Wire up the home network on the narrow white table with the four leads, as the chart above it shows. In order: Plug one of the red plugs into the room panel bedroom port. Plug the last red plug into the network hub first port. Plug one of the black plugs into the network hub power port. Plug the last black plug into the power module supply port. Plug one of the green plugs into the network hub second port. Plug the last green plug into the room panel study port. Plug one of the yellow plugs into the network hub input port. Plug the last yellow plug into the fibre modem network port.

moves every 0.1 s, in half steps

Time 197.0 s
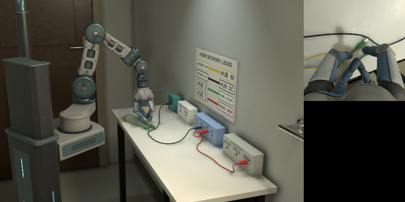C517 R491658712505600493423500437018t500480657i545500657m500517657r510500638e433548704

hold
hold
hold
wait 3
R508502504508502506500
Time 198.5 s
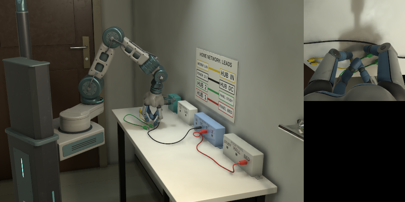C517 R499661716481595523422499438016t500480657i548500657m500516658r512500637e456553697

R522508494
R526502494502500500500
R528500492
R530500492
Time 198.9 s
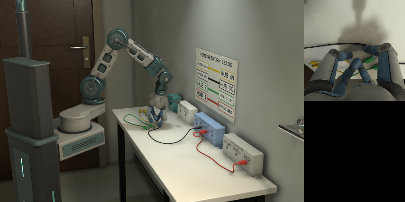C517 R505662715481595524422500437016t500480657i547500657m500516658r512500637e462554695

R528500494498500498500e514510500
R516494496492500494500e486502512
R504486498484500486500
R490484496476500480500
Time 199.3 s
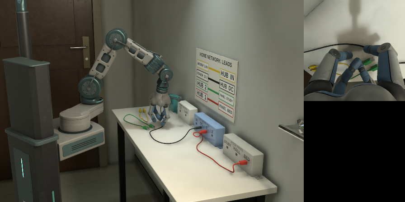C517 R508660714487598516422500437016t500480657i547500657m500516658r512500637e460555697

R478486490472500478500
R468492482472500478500
R464500474472500478500
R466504472474500482500
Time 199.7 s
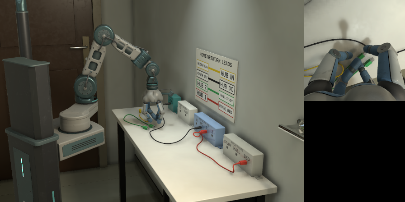C517 R501659709503600497422501437016t500480657i547500657m500516658r512500637e444551703

R472502476478500486500
R484500486486500492500
R494500496
hold
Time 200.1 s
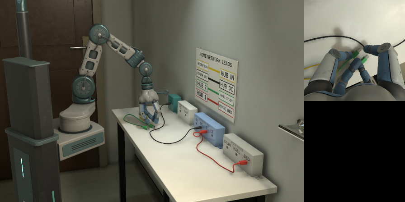C517 R499659706509599489422500438016t500480657i547500657m500516658r512500637e438550705

R500502500500500500500
hold
hold
R500508500
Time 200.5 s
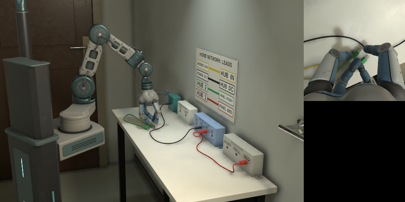C517 R499660706509599489422500438016t500480657i547500657m500516658r512500637e438550705

R498518500
R498522500
R500520502
R504514502
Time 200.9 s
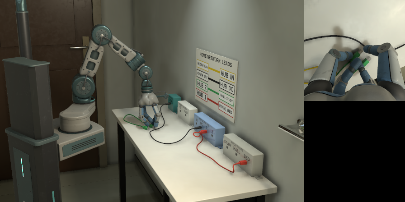C517 R499664706508599489422500438016t500480657i547500657m500516658r512500637e440551705

R506508504
R506502504
R506498506
R508496506
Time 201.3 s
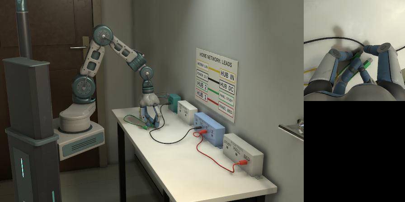C517 R500664707509599489422500437016t500480657i547500657m500516658r512500637e442551706

R508496506
R508494506
R508494506
R508496506
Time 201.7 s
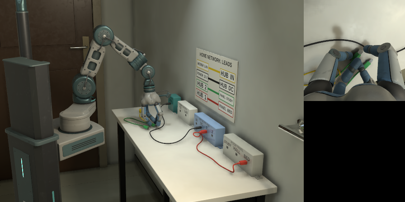C517 R502663709509599489422500438016t500480657i547500657m500516658r512500637e442551706

R508498506
R510498506
R510496506
R508498506
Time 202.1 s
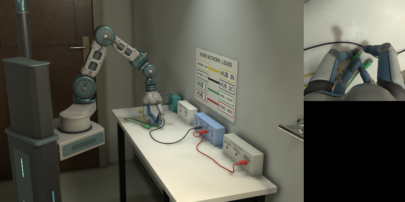C517 R504663710509599489422500438016t500480657i547500657m500516658r512500637e444552707

R504498506
hold
R502500502
hold
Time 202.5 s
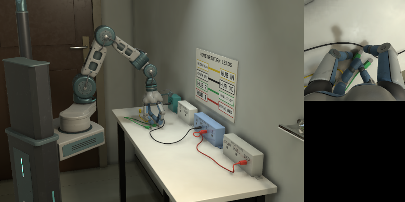C517 R504662711509599489422500438016t500480657i547500657m500516658r512500637e444552707

hold
Ri488500500
Ri486500501
Ri487500500
Ri493500500
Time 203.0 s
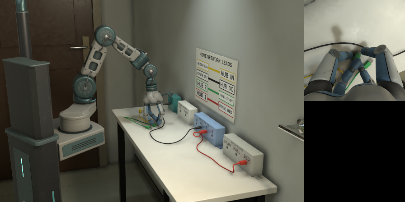C517 R504662711509599489422500438016t500480657i537500658m500516658r512500637e444552707

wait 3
Rm500500499
hold
hold
R496498498506488504500
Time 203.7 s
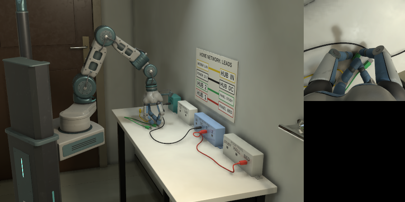C517 R504662711509599489422500438016t500480657i533500657m500516657r512500637e444552707

R494498496510476508500m500500501
R496498494512476512500
R496500494514482514500
R496502494514484514500
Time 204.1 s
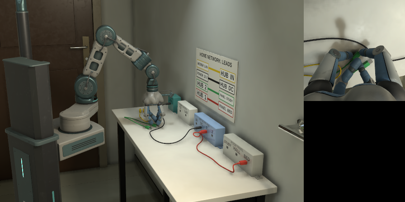C517 R503662710502600498433500426016t500480657i533500657m500516658r512500637e446551703

R498504492510484510500
R500508496500490498500
R498512500490494488500
R496512502486496482500
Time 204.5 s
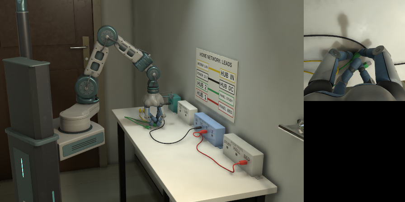C517 R503664709502600499440500420016t500480657i533500657m500516658r512500637e447551703

R498510500486498482500i499500501
R500506500
R500504500496500496500
Ri501500501
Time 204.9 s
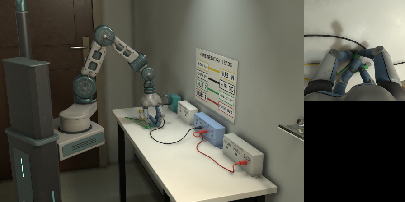C517 R503665709511599492440500420016t500480657i531500658m500516658r512500637e444551705

Ri503500501
Rt500504500i504500501m500496500
R500502500i504500500m500495500
Ri504500500m500495500
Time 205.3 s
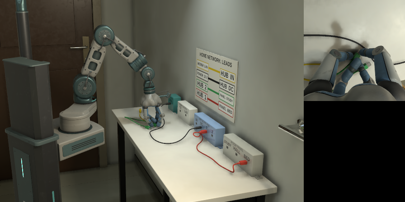C517 R503665709511599492440500420012t500482658i534500658m500514658r512500637e443551705

Rt500503500i503500499m500495500
Rt500505499i500500499m500494498
Rt500506499i498500500m500493498
Rt500507498i497500500m500491496
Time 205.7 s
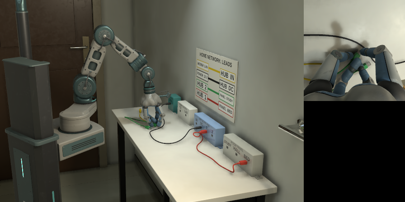C517 R502665709511599492440500420011t500483659i535500657m500513659r512500637e443551705

Rt500508496
Rt500508495m500493496
hold
Rt500506494m500494496
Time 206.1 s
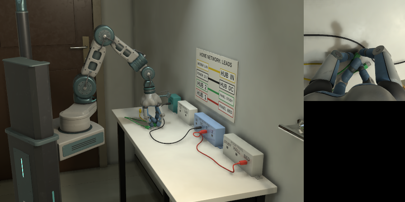C517 R503665709510599492440500420010t500485657i533500657m500514659r512500637e443551705

Rm500492496
Rt500505496i499500500m500491495
Rt500505498
Rt500504501
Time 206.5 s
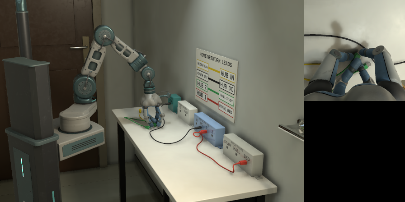C517 R503665709511599492440500420010t500484655i533500657m500514658r512500637e444551705

R500500502498500494500t500504503i499500501
R498496502492500488500t500504503
R496492502486500484500t500505501
R496488504484500480500t500505498
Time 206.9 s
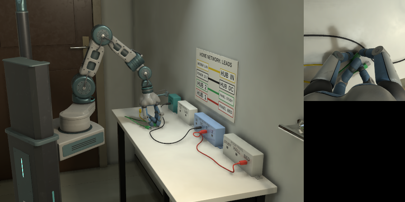C517 R502664709518597487440500420011t500483661i532500658m500513658r512500637e440551707

R496486504482500476500t500506494i500500499
R496486502482500476500
R498486504482500476500
R498486502484500478500
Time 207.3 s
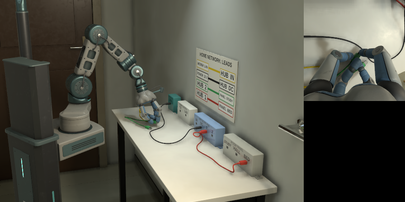C517 R502661709535590475440500420010t500484658i532500657m500514658r512500637e433551711

R496490502486500482500
R498494502490500488500
hold
hold
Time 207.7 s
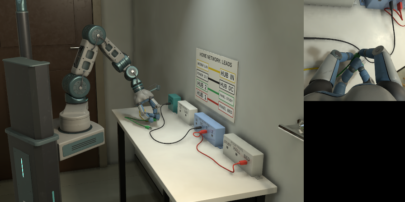C517 R502659710543585469441500420010t500484657i532500657m500514658r512500637e430552714

hold
hold
Rt500501500i490500500m500497499
Rm500495499
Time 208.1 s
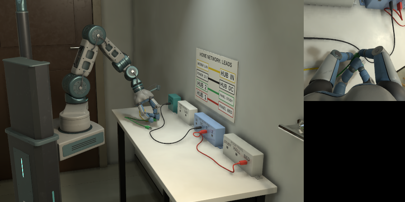C517 R502659710543585469441500420011t500483658i529500658m500514658r512500637e430552714

Rt500501500m500493499
Rt500502499i490500499m500491497
Rt500503498i490500499m500490496
Rt500505497i490500499m500489494
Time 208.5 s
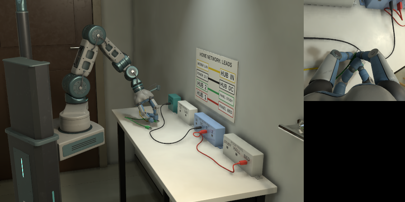C517 R502659710543585469441500420011t500482658i519500658m500512659r512500637e430552714

hold
hold
Rt500504499i506500498m500500498
Rt500506499i510500499
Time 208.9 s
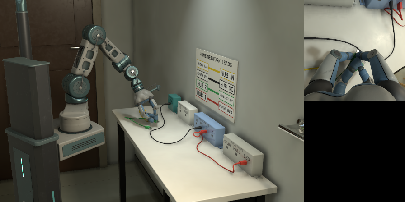C517 R502659710543585469441500420011t500483658i520500658m500513658r511500638e430552714

Rt500507498i510500499m500500497
Rt500508497i506500499m500496496
Ri499500500m500492495
Rt500504497i495500500m500488495
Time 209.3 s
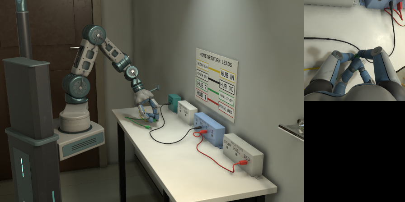C517 R502659710543585469441500420011t500486657i527500657m500516657r512500637e430552714

R500498498
R504496492
R510494480
R518492466500498500500
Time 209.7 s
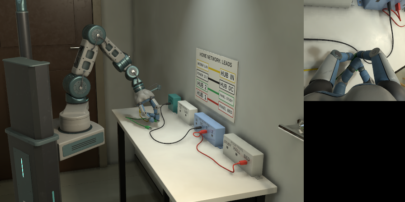C517 R503658708543585469441500420010t500485657i523500657m500514657r512500637e430551713

R527488454
R531484446500496498500
R535484438500494498500
R535484434500494500500
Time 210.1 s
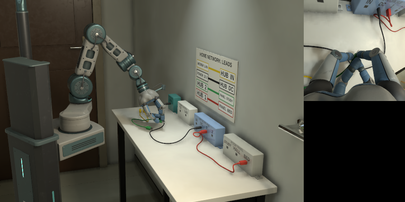C517 R510655695545584470444501417010t500484657i523500657m500514657r512500637e432549707

R535486434498492500500
R535490434498490498500
R533496434500488498500
R533498432500486498500
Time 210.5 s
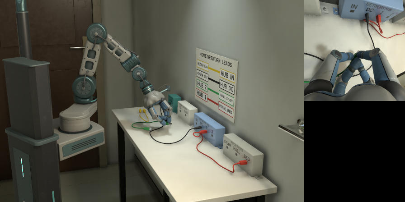C517 R518653680547584473450500413010t500484657i523500657m500514657r512500637e436548701

R533500430498484496500
R533500430498484496500
R533500432500484498500
R533498434500482498500
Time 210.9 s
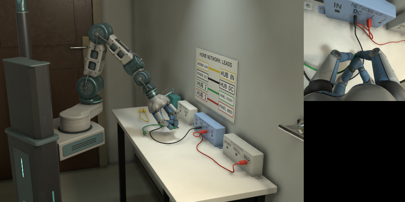C517 R525653666552583479461500408010t500484657i523500657m500514657r512500637e442548695

R531500440498478496500
R527502448498474496500
R527502454500470496500e525508458
R527502456500468494500
